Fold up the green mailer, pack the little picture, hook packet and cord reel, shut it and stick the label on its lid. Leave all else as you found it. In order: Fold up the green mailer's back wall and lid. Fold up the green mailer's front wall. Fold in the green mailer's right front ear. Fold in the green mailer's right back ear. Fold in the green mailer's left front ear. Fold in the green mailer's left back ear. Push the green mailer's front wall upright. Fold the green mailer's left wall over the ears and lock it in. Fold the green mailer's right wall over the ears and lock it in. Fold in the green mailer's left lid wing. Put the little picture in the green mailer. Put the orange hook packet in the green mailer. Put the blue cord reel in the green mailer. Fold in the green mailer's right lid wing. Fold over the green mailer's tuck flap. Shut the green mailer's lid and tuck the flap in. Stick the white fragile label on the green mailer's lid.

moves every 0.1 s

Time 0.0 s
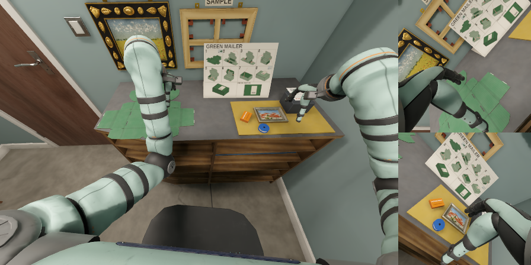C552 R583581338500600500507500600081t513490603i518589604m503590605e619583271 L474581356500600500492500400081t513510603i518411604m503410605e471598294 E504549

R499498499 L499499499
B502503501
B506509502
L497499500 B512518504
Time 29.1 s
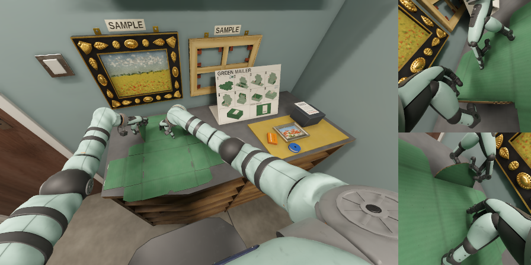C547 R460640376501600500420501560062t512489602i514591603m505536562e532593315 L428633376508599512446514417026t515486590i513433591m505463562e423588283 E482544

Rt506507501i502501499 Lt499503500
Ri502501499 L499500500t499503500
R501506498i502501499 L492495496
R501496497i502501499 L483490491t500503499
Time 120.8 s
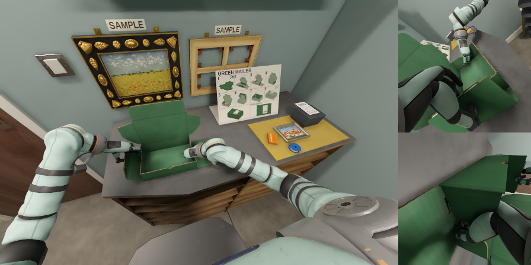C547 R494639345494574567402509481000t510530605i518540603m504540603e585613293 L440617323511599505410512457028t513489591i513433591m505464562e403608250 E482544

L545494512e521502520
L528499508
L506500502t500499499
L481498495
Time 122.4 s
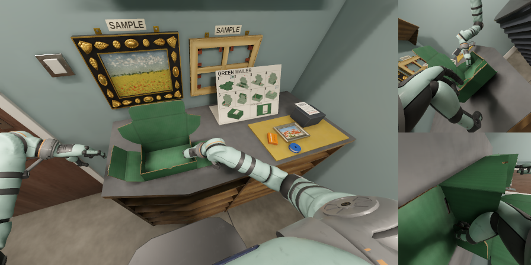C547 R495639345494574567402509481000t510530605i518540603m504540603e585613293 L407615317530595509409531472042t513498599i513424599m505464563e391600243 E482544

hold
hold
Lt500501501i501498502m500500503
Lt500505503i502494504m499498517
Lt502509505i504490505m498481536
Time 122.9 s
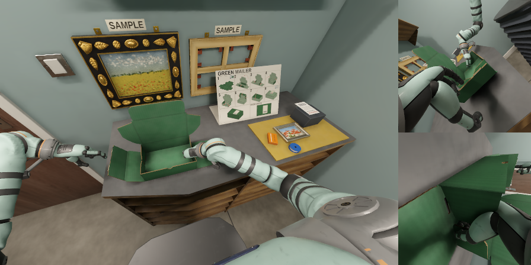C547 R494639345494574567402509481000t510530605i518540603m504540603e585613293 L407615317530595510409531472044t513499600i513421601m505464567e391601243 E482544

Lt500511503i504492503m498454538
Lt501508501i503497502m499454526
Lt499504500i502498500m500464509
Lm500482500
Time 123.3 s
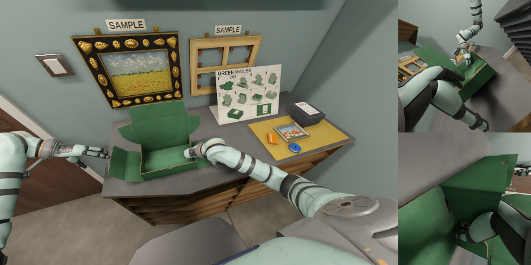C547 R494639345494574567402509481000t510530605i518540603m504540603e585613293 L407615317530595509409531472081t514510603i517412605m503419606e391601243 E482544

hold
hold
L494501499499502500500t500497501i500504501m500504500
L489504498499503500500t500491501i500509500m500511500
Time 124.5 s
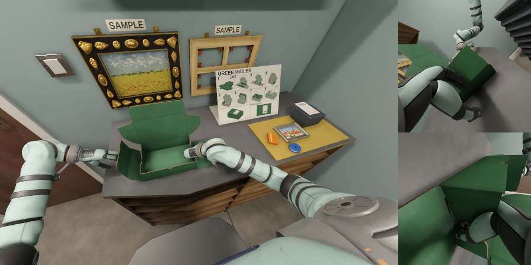C547 R494639345494574567402509481000t510530605i518540603m504540603e585613293 L420625320539592510412540475050t513492604i518429605m503429605e400608245 E482544

L530487508503500489500
L530492508503500489500
L529497508503500490500m500499500
L527501507502500493500
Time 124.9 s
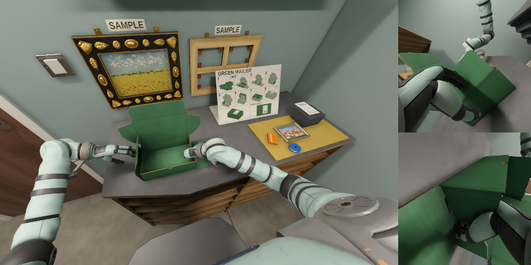C547 R494639345494574567402509481000t510530605i518540603m504540603e585613293 L433621324552584514419554478051t513493604i518429605m503429605e407612247 E482544

L524503507501500496500
L522503506e516507505
L521504505499500503500i500497500e514505505
L519506505498500507500m500497501
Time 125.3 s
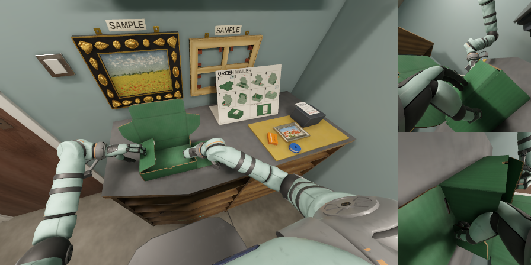C547 R494639345494574568402509481000t510530605i518540603m504540603e585613293 L443622327554583515420556478051t513493604i518428605m503431604e413615249 E482544

L515508505498500510500i500499500m500496501
L511511503497500513500i500501500m500498501
L506512502495500516500m500499501
L503511501495500517500t500497500
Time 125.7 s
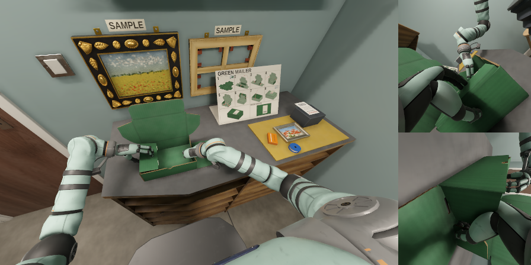C547 R494639345494574567402509481000t510530605i518540603m504540603e584613293 L447626328541590512413543476053t513493604i518427605m503427605e414614251 E482544

L502510501496500515500t500491500i500505500m500503500
L501509500496500513500t500492500
L500507500497500512500t500493500i500505500m500503499
L500506500497500511500t500494500i500505500m500504500
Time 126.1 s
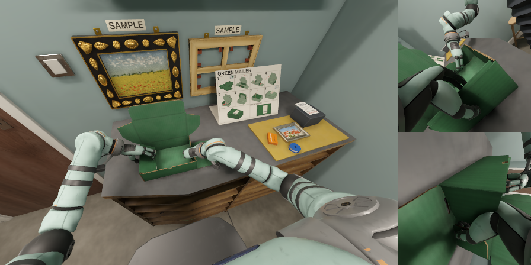C547 R494639345494574567402509481000t509530605i518540603m504540603e584613293 L446631328521598505406522474045t513487604i518430605m503429605e412612253 E482544

L500506500497500510500i500505500e502498505
L500505500498500509500t500495500i500506500m500503500
L500504500503500508500t500495499i500505500m500503500
L499503500508500508500t500495499i500505500m500503500
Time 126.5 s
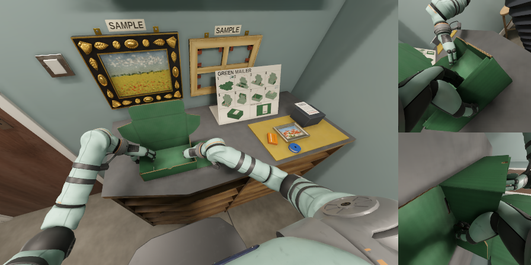C547 R494639345494574567402509481000t509530605i518540603m504540603e584613293 L446634328505600504404506474036t513483604i518435605m503433605e413612254 E482544

L498502499510499508500t500495499i500505500m500503500
L498502499512499508500t500494499i500506499m500503499
L498502499514500506500t500493499i500507499m500504499
L498501500514500505500t500493499i500507499m500504500
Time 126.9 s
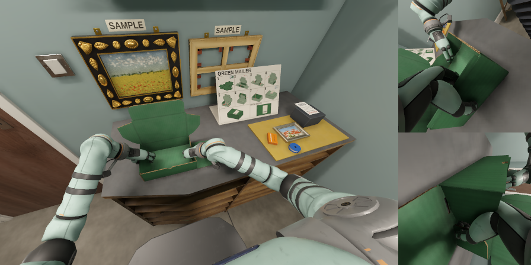C547 R494639345494574567402509481000t509530605i518540603m504540603e584613293 L445635328494597522404500474028t513478603i518438605m503437604e415616248 E482544

L496501501514500504500t500493499i499507499m500503500
L495502501514500504500t500493499i499509499m500503500e511512482
L497502500513500504500t500492498i499512498m500504499e513512482
L498502500512500504500t500492498i499513497m500505499
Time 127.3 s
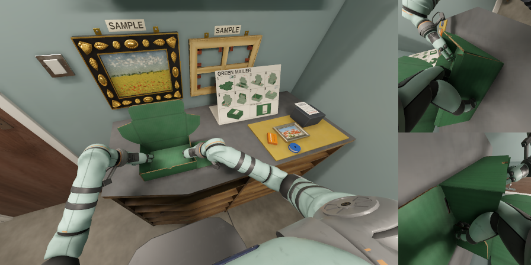C547 R494639345494574568402509481000t509530605i518540603m504540604e584613293 L443635328489590542404500474023t514474603i518438605m503439605e419621240 E482544

L498501501508500502500t500491498i499514497m500506499
Lt500490497i499514497
Lt500489497i500515497
Lt500489496i500515496
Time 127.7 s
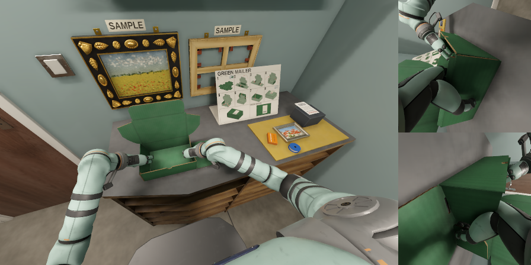C547 R494639345494573568402509481000t509530605i518540603m504540604e584613293 L443635328487587548403500474020t514473603i518440605m503442605e420623237 E482544

Lt500488496i500515496m500505499
Lt500487495i499516495m500505498
Lt500486495
hold
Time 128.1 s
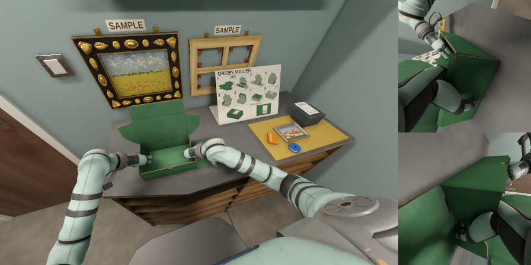C547 R494639345494573568402509481000t509530605i518540603m504540604e584613293 L443635328487587548404500474018t514472603i518441605m503442604e420623237 E482544

Lt500485495i499517495
Lt501484494i499518494m501505498
Lt501481493i499520494m501508498
hold
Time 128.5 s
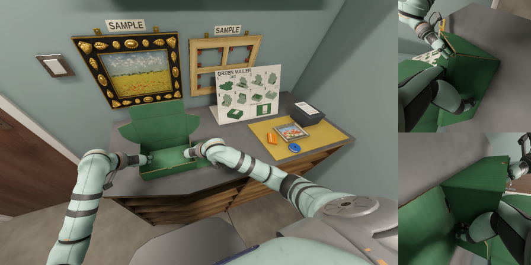C547 R494639345494573568402509481000t509530605i518540603m504540604e584613293 L443635328487587548404500474017t514472603i518441605m504443604e420623237 E482544

L499500501t501479492i499521493
hold
Lt502478490i499521492m500508497
Lt502476489i498523491m500510496
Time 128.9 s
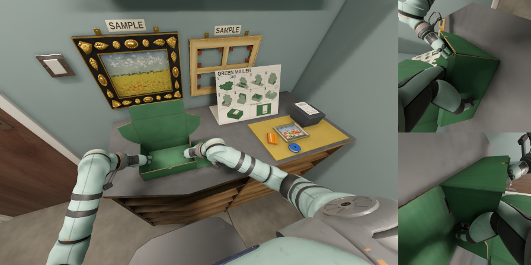C547 R494639345494573568402509481000t509530605i518540603m504540603e584613293 L443635328487587548404500474015t513471603i519443605m504444604e421623237 E482544

hold
Lt502475488i498524490
Lt503474488m500510496
L499500502t503473487i503523491
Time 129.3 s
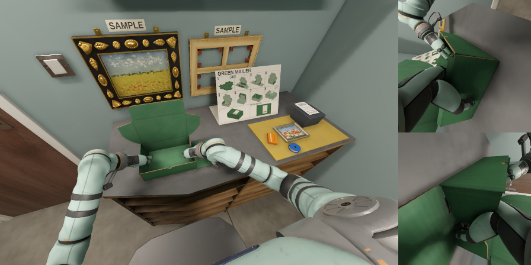C547 R494639345494573568402509481000t509530605i518540603m504540604e584613293 L443635328487587548403500474013t513471603i513445604m503445604e421623237 E482544

L498503503503500501500t504472486i504523491
L497506503505500502500
L498508503503500501500
L499510503
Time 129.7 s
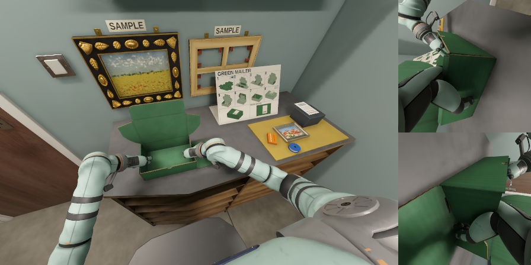C547 R494639346494573568402509481000t509530605i518540603m504540604e584613293 L442636329486584553403500474008t513468602i517448604m504447604e421624236 E482544

L500510503
L500510503t505474486i499518492
L500510503
L500511503
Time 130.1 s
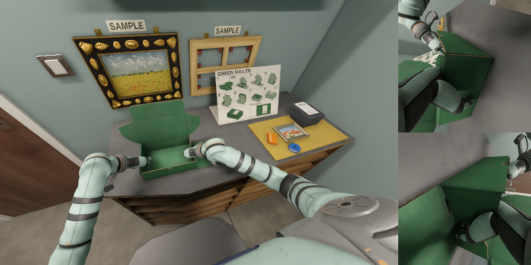C547 R494639346494573568402509481000t509530605i518540603m504540604e584613294 L442637329486584553404500474005t511468602i514450603m504449603e422624236 E482544

hold
L500511503
L500512503
hold
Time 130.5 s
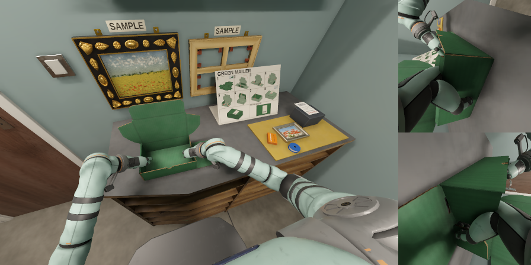C547 R494639346494573568402509481000t509530605i518540603m504540604e584613294 L442637329485584552404500473004t510468602i514452603m504451602e421624236 E482544

hold
hold
hold
L500512504t505479490i503510496m500501500
L499513504t505483493i503507497m500500501
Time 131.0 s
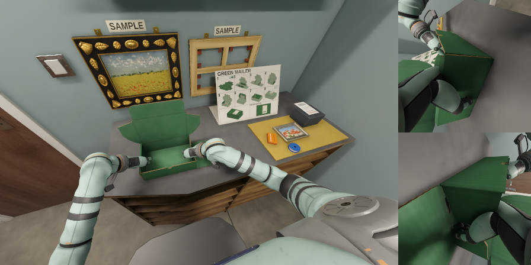C547 R494639346494573568402509481000t509530605i518540603m504540604e584613294 L442637329485584551404499473004t510468602i514452602m504451602e421624236 E482544

L499514504t504486495i503505499m500499501
L499515504t504489496i501504499m500498501
L499515504t504490496i500503499
L499515504t504490497i500502499m500498500
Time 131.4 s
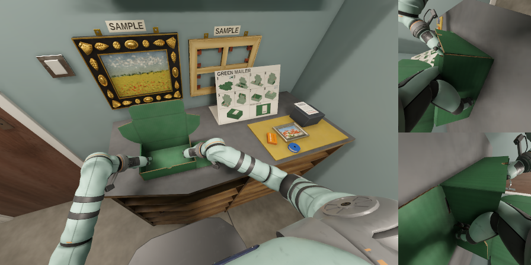C547 R494639346494573568402509481000t509530605i519540604m504541604e583613294 L442638329485585551404499473006t510469602i517452603m504450603e421624237 E482544

Lt504491497
Lt503491498i500501500
hold
Lt503491498m500499501
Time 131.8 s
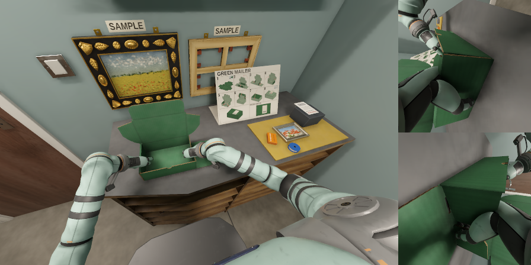C547 R494639346494573568402509481000t509530604i519540604m504541604e583613294 L442638329485585550404499473008t511471603i517452603m504448603e421624237 E482544

hold
L498513503503502499500t503493498i500499500m500498501
L498515503t503495499i500498501
L497516503t502496499i500497501m500498500
Lt502497499
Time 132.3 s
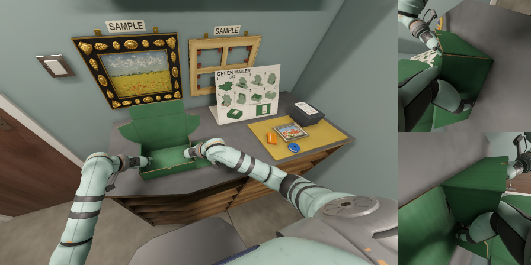C547 R494639346494573568402509481000t509530604i519540604m504541604e583613294 L442638329485585550404499473011t511472604i517450604m504446604e421624237 E482544

Li501498500m500499500
Lt502497499
Li500498500
Lm500499501
Li500500501m500500501
R498501502500500500500 L498501502500500500500
